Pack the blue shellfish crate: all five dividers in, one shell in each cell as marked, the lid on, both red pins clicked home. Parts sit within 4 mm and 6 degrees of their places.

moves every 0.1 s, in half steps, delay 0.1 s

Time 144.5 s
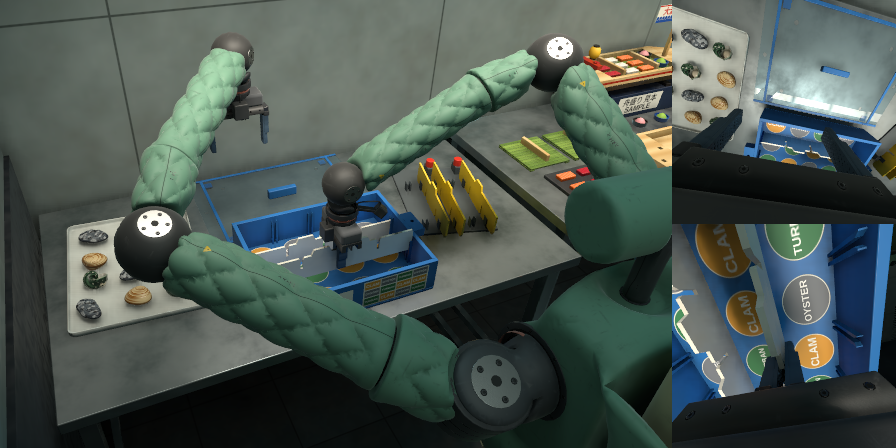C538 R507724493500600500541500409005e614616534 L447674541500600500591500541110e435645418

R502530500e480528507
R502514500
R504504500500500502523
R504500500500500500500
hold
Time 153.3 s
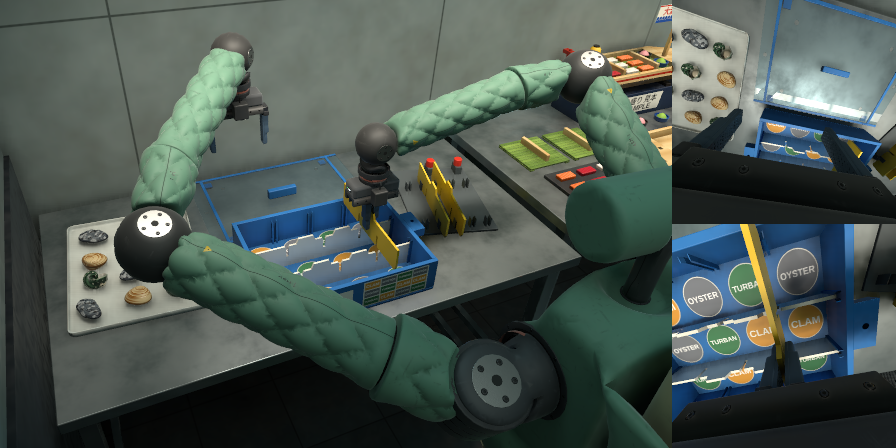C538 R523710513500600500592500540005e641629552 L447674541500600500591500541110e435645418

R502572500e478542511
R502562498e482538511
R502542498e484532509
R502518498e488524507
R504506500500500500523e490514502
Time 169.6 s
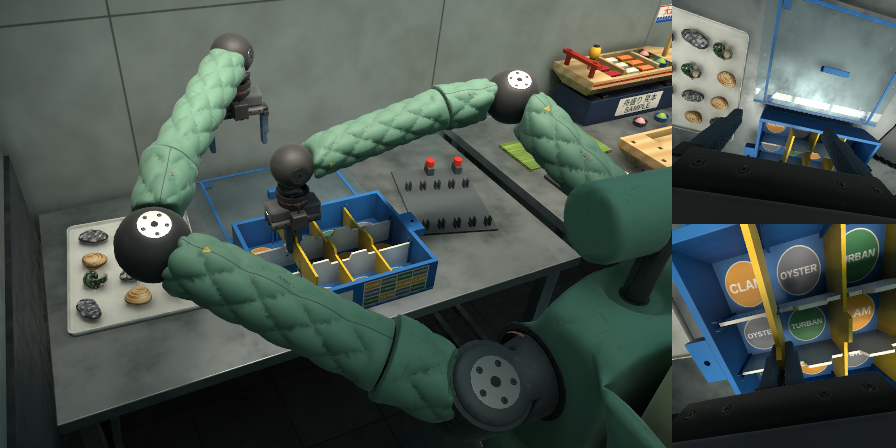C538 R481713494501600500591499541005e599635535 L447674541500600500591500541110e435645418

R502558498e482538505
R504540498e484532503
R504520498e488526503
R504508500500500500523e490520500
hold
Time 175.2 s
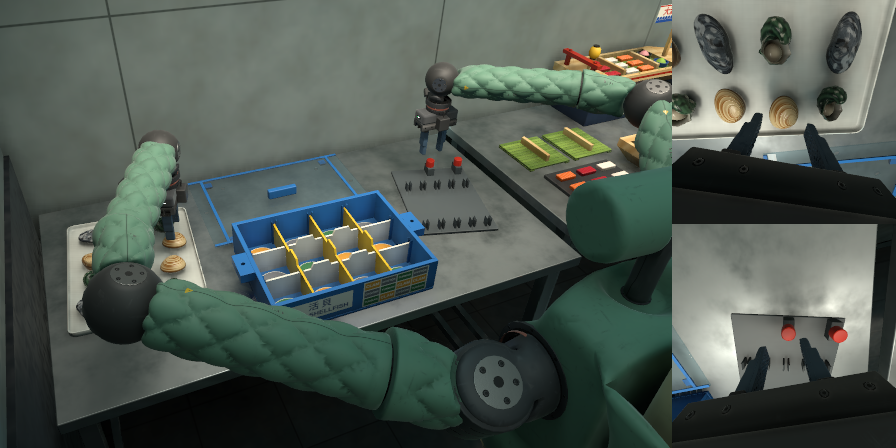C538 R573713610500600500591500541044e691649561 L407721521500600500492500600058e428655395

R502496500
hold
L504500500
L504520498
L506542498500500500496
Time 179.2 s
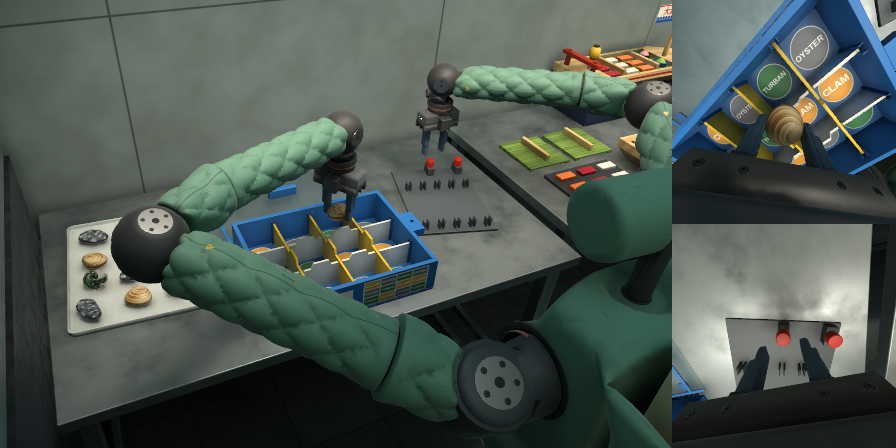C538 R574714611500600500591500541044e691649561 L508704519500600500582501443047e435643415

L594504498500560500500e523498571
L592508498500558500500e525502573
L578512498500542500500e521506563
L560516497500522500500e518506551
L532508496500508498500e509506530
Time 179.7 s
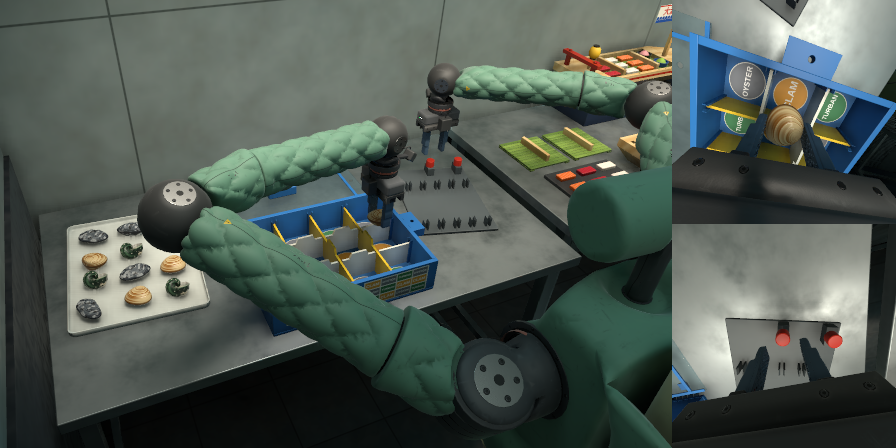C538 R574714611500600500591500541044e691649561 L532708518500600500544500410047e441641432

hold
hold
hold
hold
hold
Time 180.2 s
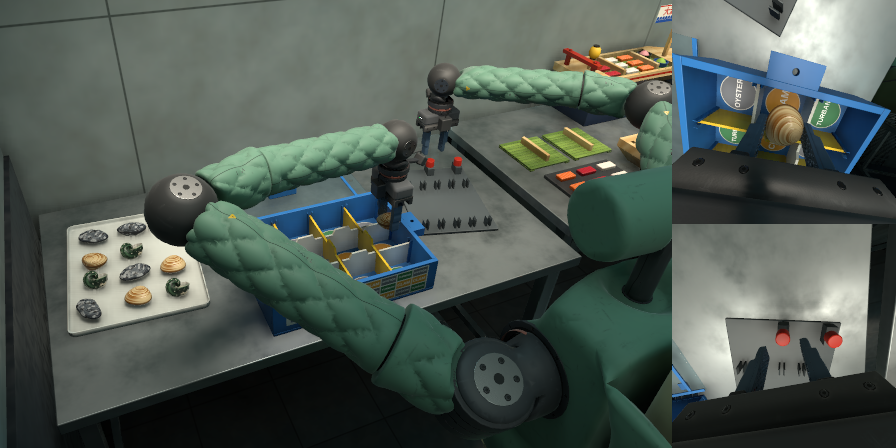C538 R574714611500600500591500541044e691649561 L535708518501600500542500409047e442641433

L500498500
hold
hold
hold
L498524498500500502500
L496552496
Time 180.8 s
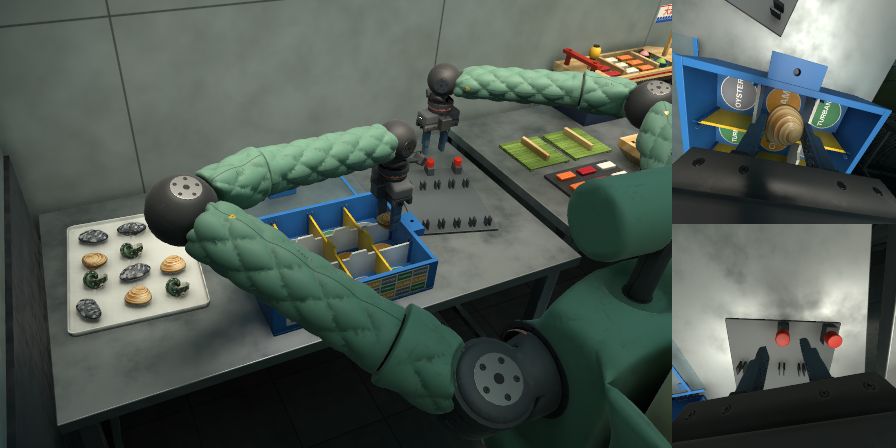C538 R574714611500600500591500541044e691649561 L535709518501600500542500409047e442641433

L496580496e495542518
L498586498e495544520
L502578496e497542522
L502554496e499532518
L502528498
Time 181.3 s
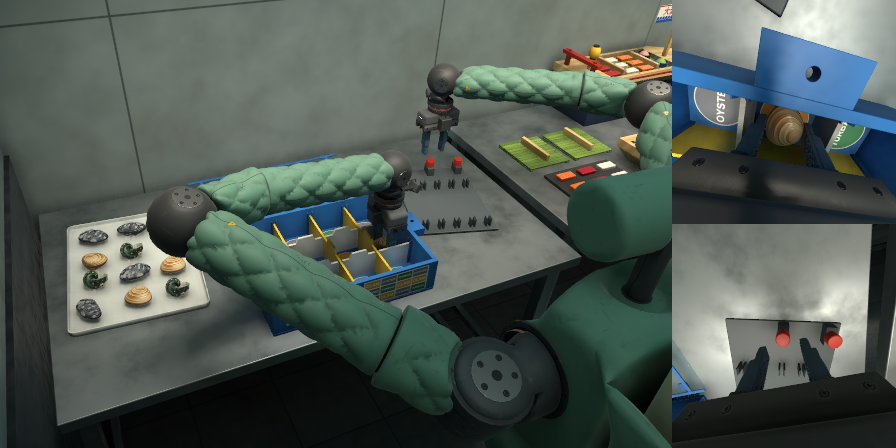C538 R574714611500600500591500541044e691649561 L534729518500600500543500409047e440650437

L502512498502500500510
L502502498500500500505
L500502498500500500500
hold
hold
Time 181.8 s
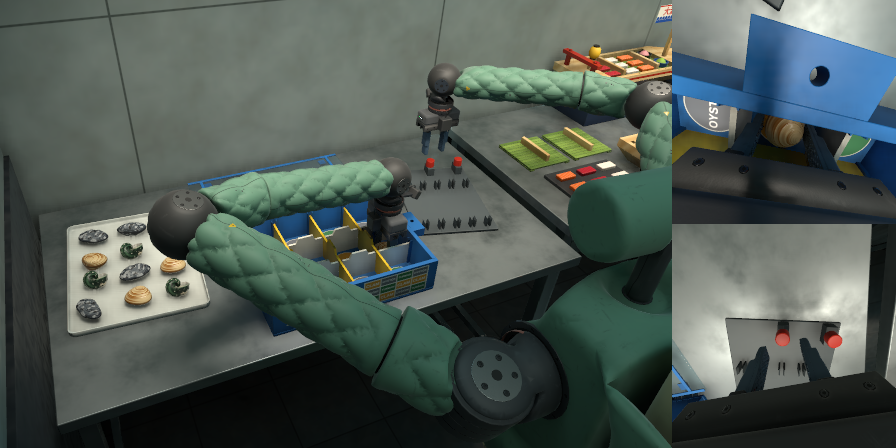C538 R574714611500600500591500541044e691649561 L534732518500600500542500409052e440651437

hold
hold
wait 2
L502472500
L502444498
L502414498e506466492
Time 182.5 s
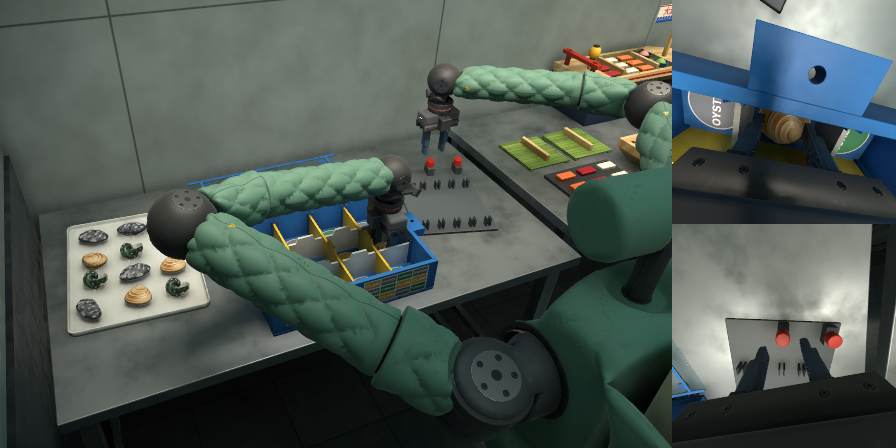C538 R574714611500600500591500541044e691649561 L534726518500600500542500409052e440649436

L500396498e507458488
L496384498e509456486
L488394495500496500500e505466480
L459418486500482500500e492478458
L431448475500466500500e477498437
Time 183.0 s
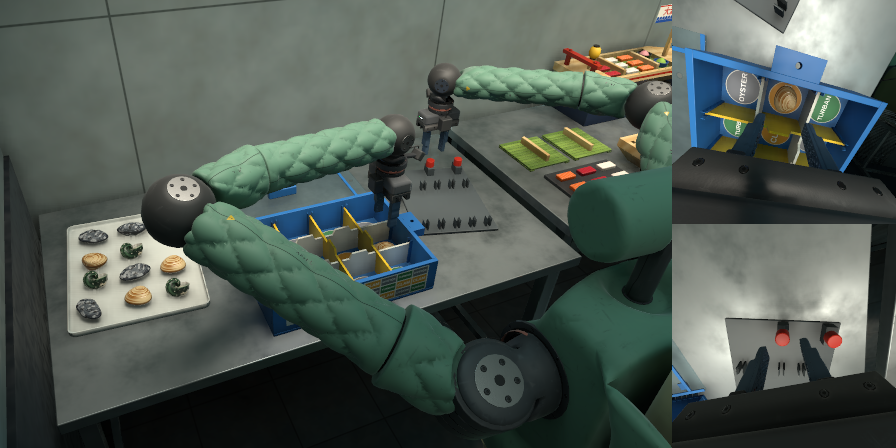C538 R574714611500600500591500541044e691649561 L532703517500600500544500410052e441640431

L412472468500452500500e470512425
L406484466500442500500e470518423
L408494466500440500500e475520427
L406498466498438500500e477522429
L410504468498440500500e479528435
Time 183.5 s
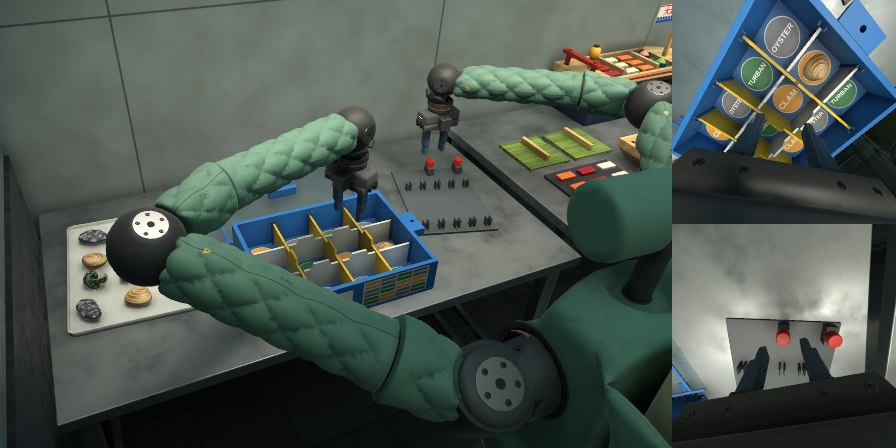C538 R574714611500600500591500541044e691649561 L509698510500600501580500440052e434641410

L410504470500440502500e481528437
L412506470500440502500e485526439
L410506468500440502500e487528441
L412510468500440500500e489530444
L412510470500440500500e490532448
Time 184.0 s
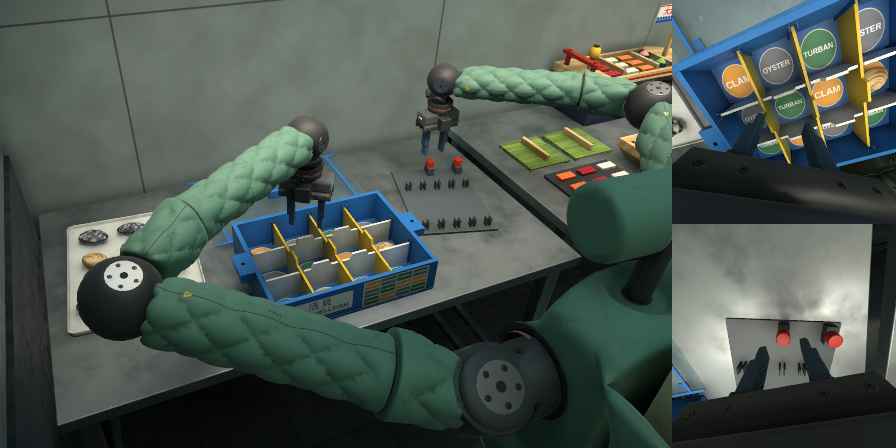C538 R574714611500600500591500541044e691649561 L483700501500600500600500495052e429649387

L412512470500440502500e492530452
L412512470498440502500e494528456
L414514470500440500500e496528458
L414516470500440500500e496530458
L414516470500442502500e498524466
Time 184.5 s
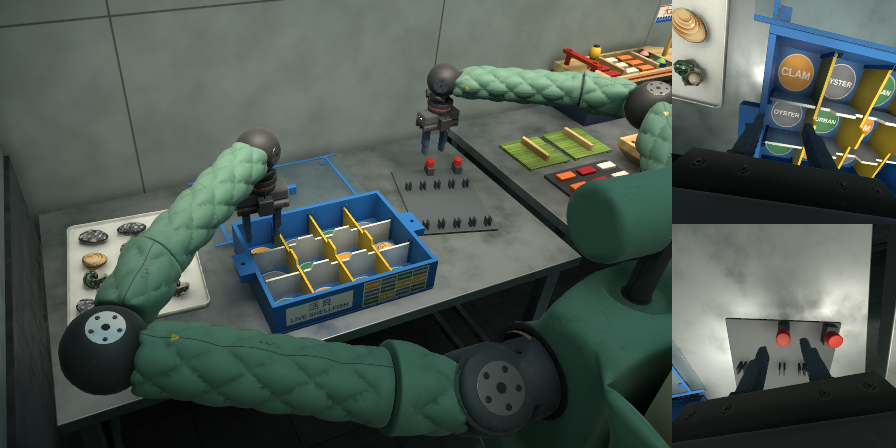C538 R574714611500600500591500541044e691649561 L462704495501600500590499543052e427656374

L416516470500442502500
L414518470500440502500
L416522470500440500500
L419522472500440500500
L419524472500440502500
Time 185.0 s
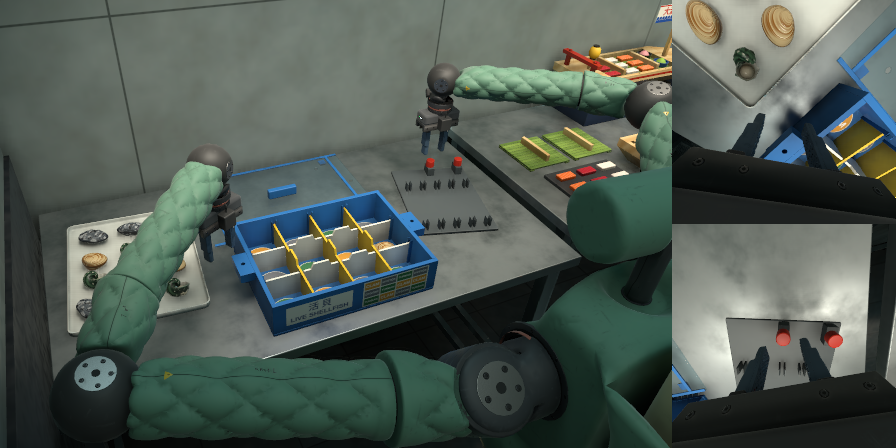C538 R574714611500600500591500541044e691649561 L439710487501600500556500583052e427664362

L418530470500440502500e501516484
L423534472500444500500e501512486
L441534479500462500500
L461534486500482502500
L482520493
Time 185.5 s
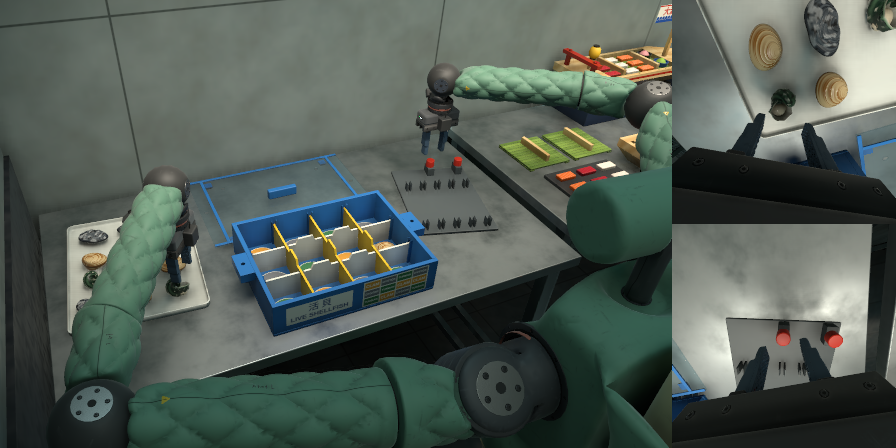C538 R574714611500600500591500541044e691649561 L420720481501600500514500599052e428671354

L496506496
hold
hold
L502496498
hold
L502508498
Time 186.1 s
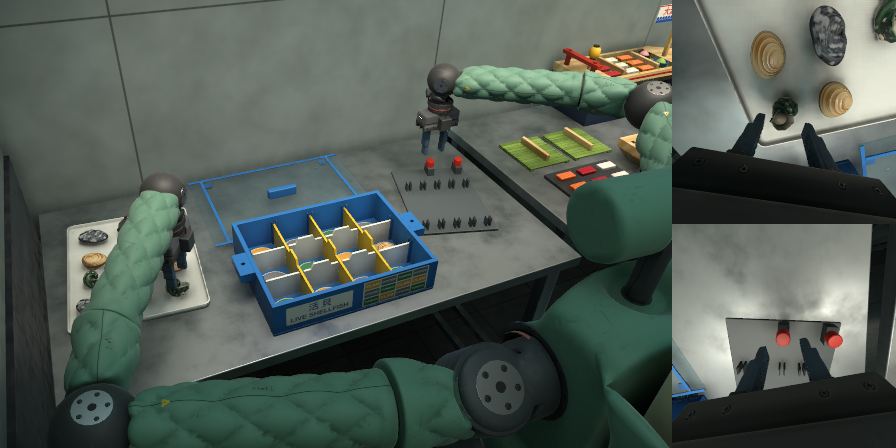C538 R574714611500600500591500541044e691649561 L419721480500600500514500599052e428671354

L502532498500502500500
L500546496500502500497
L500544496
L502528498
L504514500500500500497
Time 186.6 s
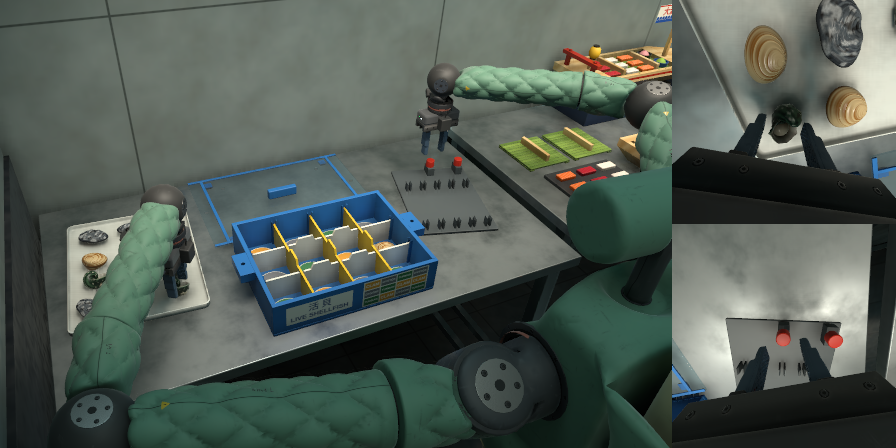C538 R574714611500600500591500541044e691649561 L418730480500600500515500599049e428673353

L504504500
L502498500500500500497
hold
L502496498500500500497
hold
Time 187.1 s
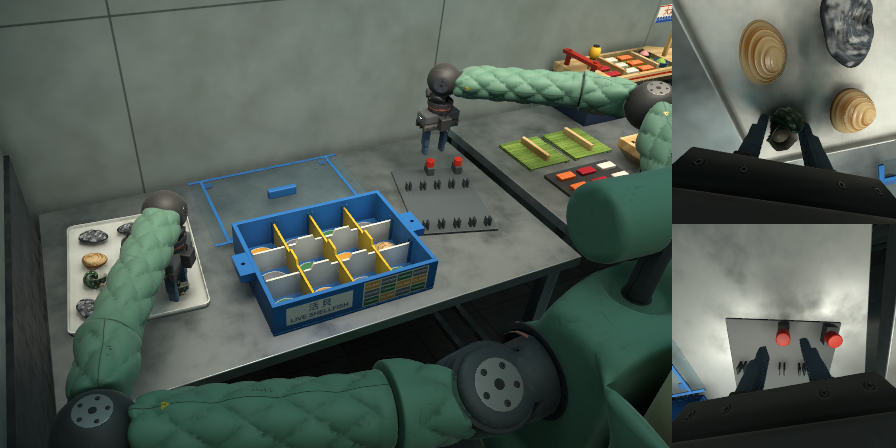C538 R574714611500600500591500541044e691649561 L418732480500600500515500599040e427674354

L502496500500500500497
hold
L504490500500500500497
L504470498
L508446498500504502497
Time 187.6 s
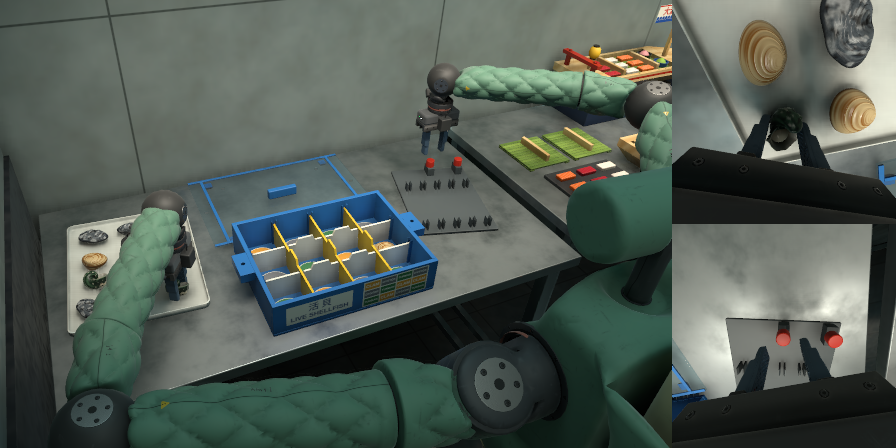C538 R574714611500600500591500541044e691649561 L418731480501600499515500599038e427673354

L520434495500520502497e500480506
L534436492500540500497
L542446492500554500497
L542460492500560500497
L542466492500562500497
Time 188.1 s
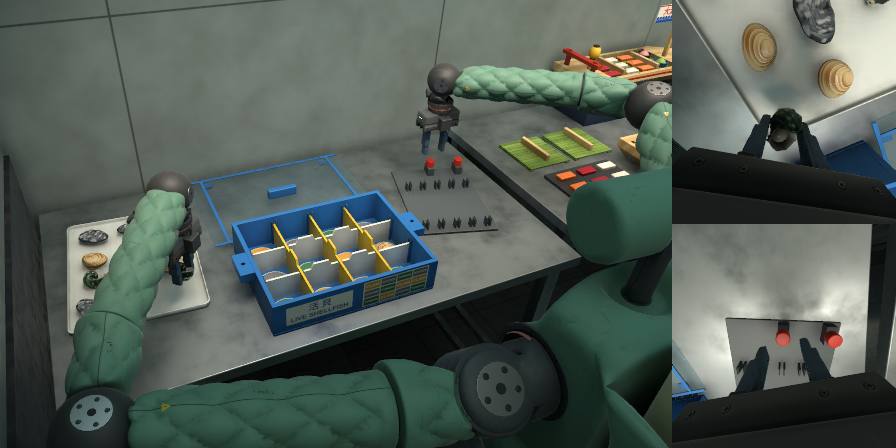C538 R574714611500600500591500541044e691649561 L425718479500600500543500590037e428671352

L542470492500562500497
L544474492500562500500
L546474492500562500497e498490510
L544478490498560500500e498488508
L544478490500560500500e500486510
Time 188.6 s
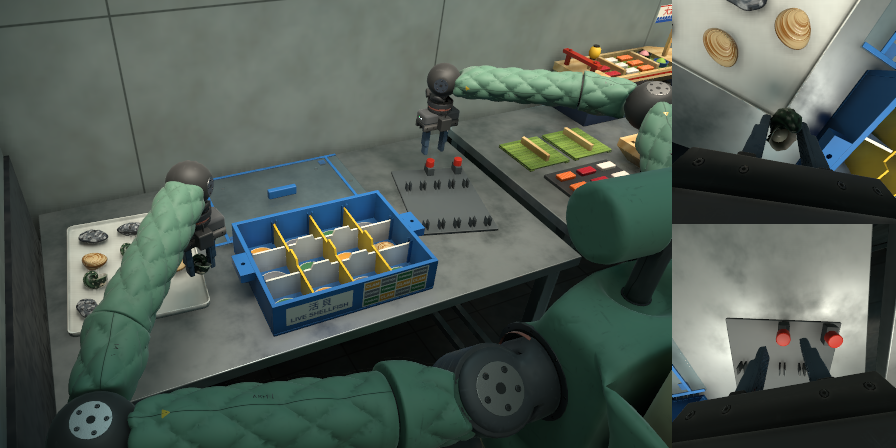C538 R574714611500600500591500541044e691649561 L435711477499600500584500554037e428671351

L546480490500562500500
L546480492500560500497
L546482492500560498500
L548484492500562498500
L546484492500562500500
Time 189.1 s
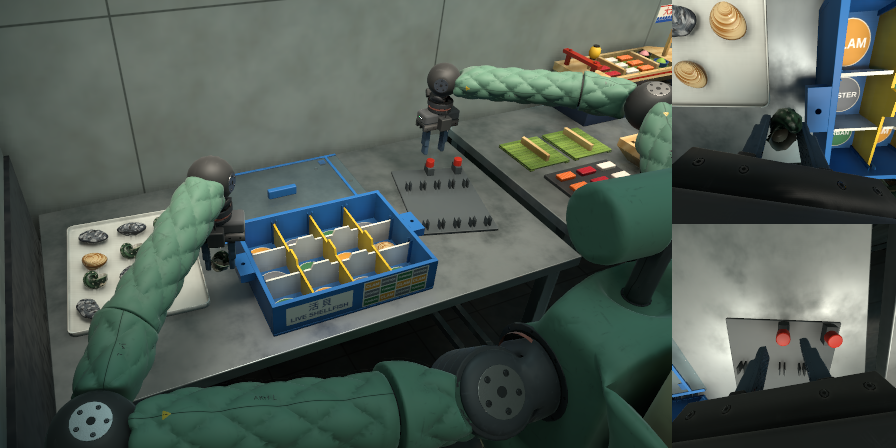C538 R574714611500600500591500541044e691650561 L445708475500600500600500508037e428670351

L548486490500562500500
L548486490500562500500
L548486490500560500500e499486514
L548488492500560500500e499482516
L550488492500562500500
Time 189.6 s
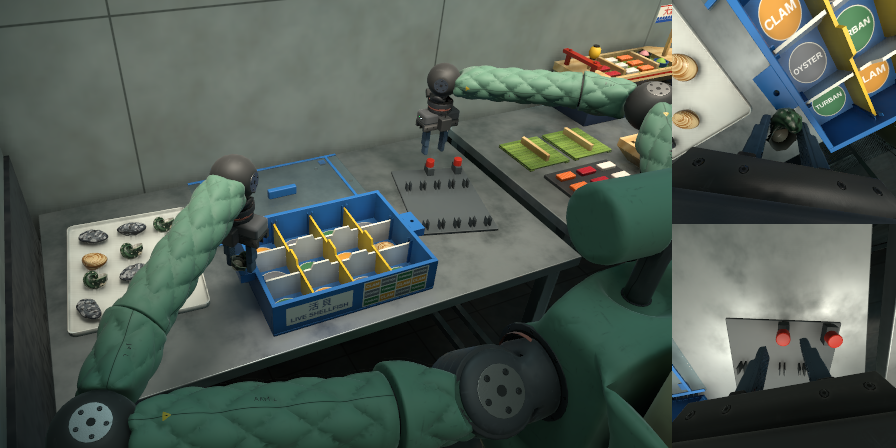C538 R574714611500600500591500541044e691649561 L458705473500600500587500450037e428669351

L550494490500562500500
L550494490500562500500
L550496490500562500500
L550498490500562500500
L548502490500560500500
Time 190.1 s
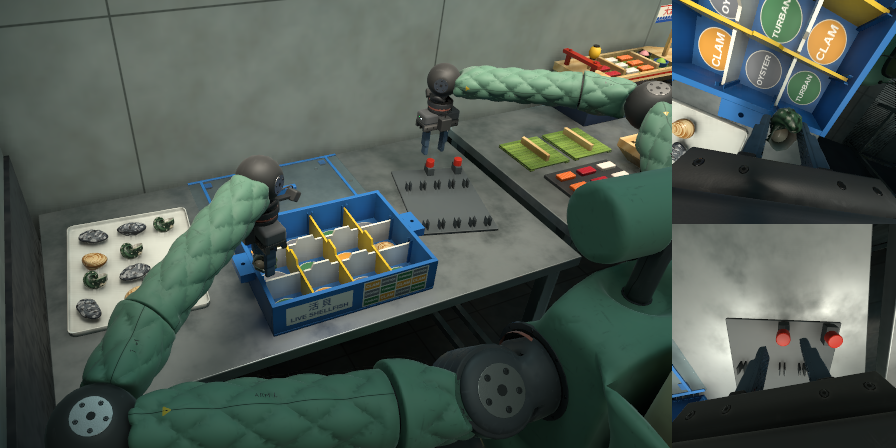C538 R574714611500600500591500541044e691649561 L469704471500600500552500414037e428669352

L546506492500558500500e497490514
L538516492500542500500e499490514
L530522495500526500500
L518516495500512500500
L508504498
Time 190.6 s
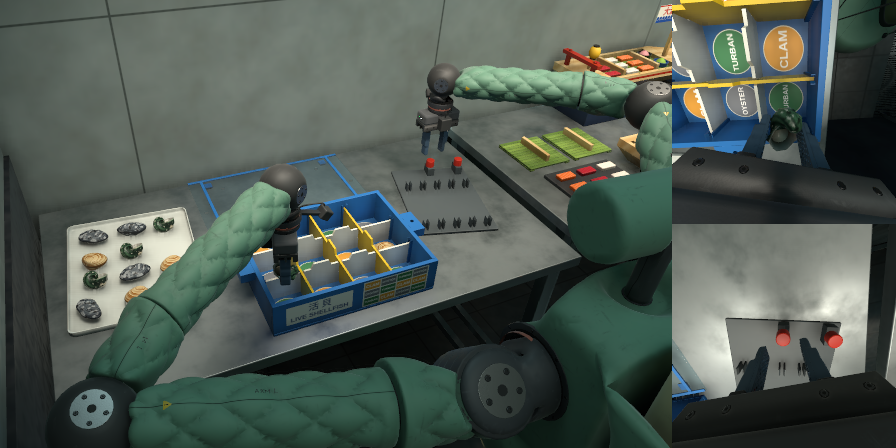C538 R574714611500600500591500541044e691649561 L479708469500600500510500401037e428668354

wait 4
L504496500
hold
hold
hold
L502522500500494500500
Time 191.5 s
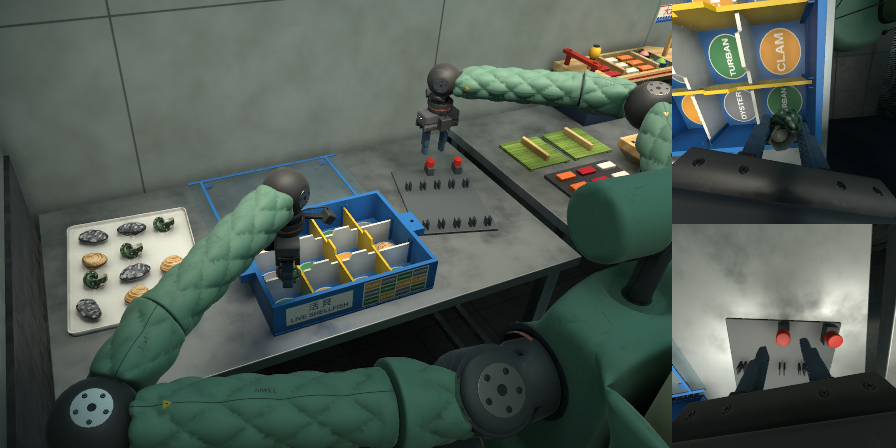C538 R574714611500600500591500541044e691649561 L479709469500600500510500401037e428668354

L502550500500490500500
L502576498
L502586498
L502574498
L504552500
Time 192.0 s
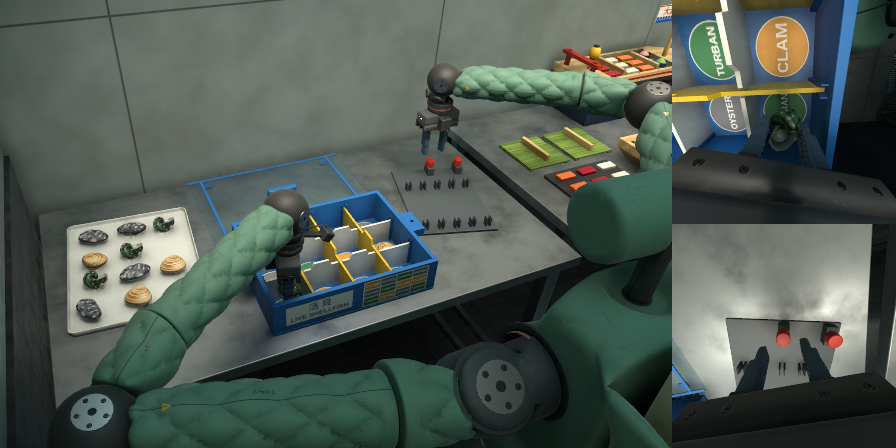C538 R574714611500600500591500541044e691649561 L479725469500600500514500401037e428673353

L504526500e499494514
L504510498500500500509
hold
hold
hold
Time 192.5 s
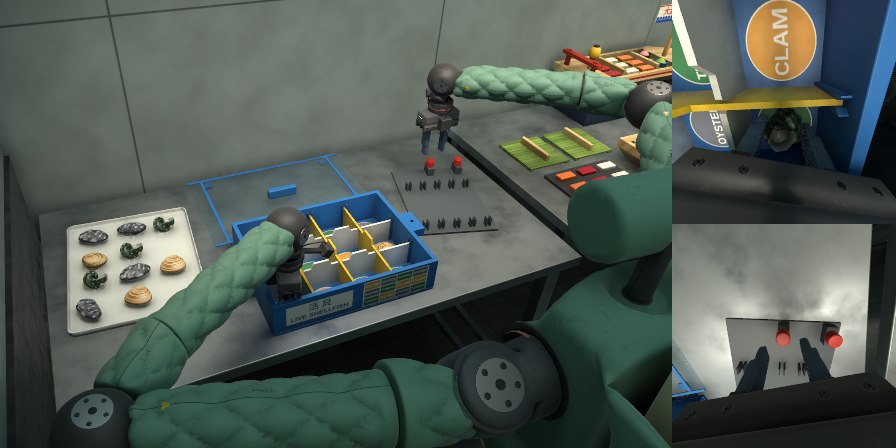C538 R574714611500600500591500541044e691649561 L479731468500600500514500401046e428673353

hold
L502496500
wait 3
L502472500
L502444500
L502414498
L502398498
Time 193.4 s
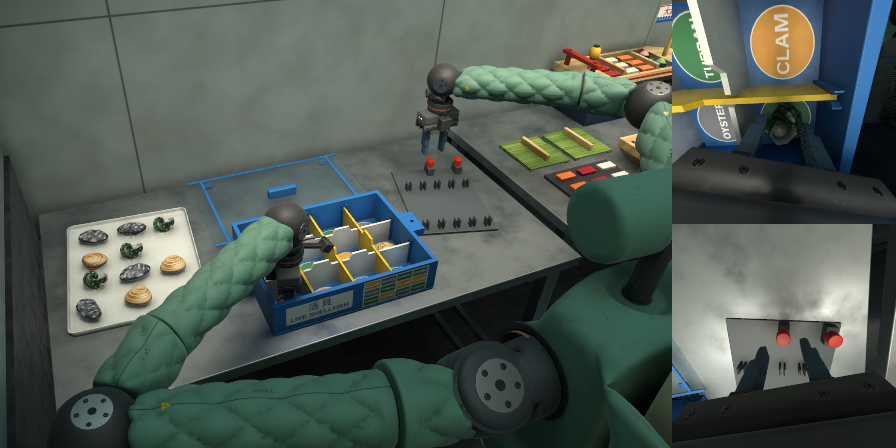C538 R574714611500600500591500541044e691649561 L479724469500600500514500401046e428671353

L500392500
L490396502500498500503e501468516
L457422512500496500500e500478510
L421454520500492500500e500492504
L399482525500490500500e500498506
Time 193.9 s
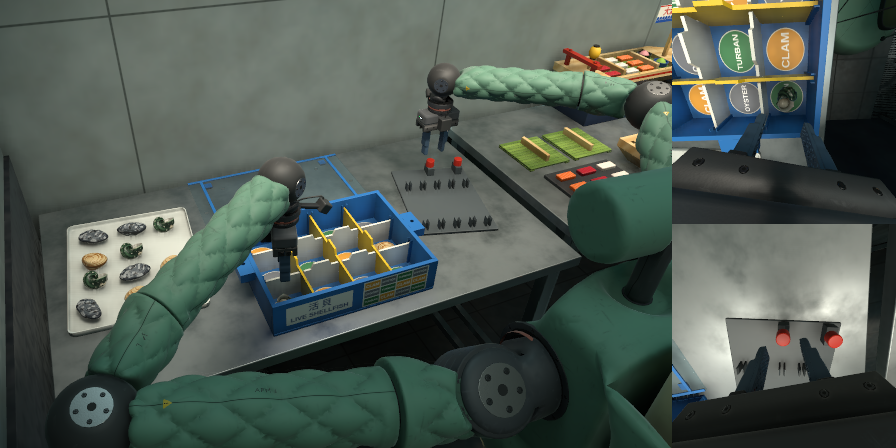C538 R574714611500600500591500541044e691649561 L476702470500600501516501401049e428667354

L393496525500488502500
L395504527500488502500
L397508527500488502500
L397510527500488502500
L399514525500488502500
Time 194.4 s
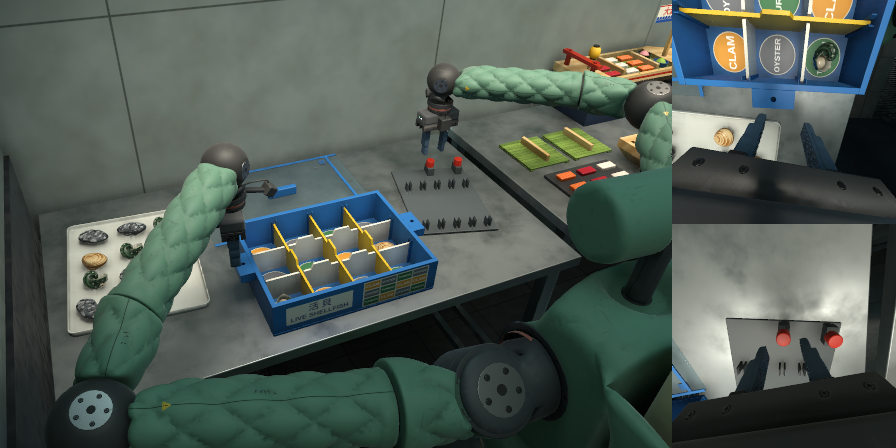C538 R574714611500600500591500541044e691649561 L446702478501600500526500404049e428668354

L399518525500488502500
L397520527500488502500e495488530
L397522527500488502500e496482534
L399522527500488502500
L401526525500488502500
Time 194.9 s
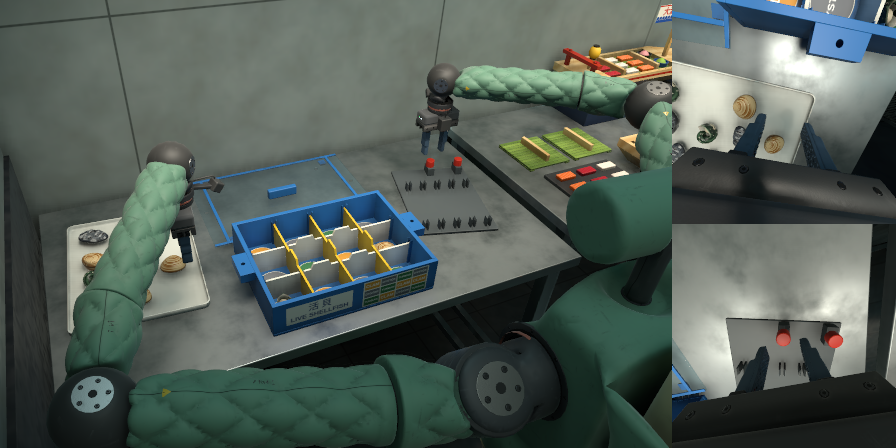C538 R574714611500600500591500541044e691649561 L422706484501600500536499407049e427667358

L399532525500488502500
L403536525502488502500
L409542524502490502500
L433544517500492502500
L460538510e498496534
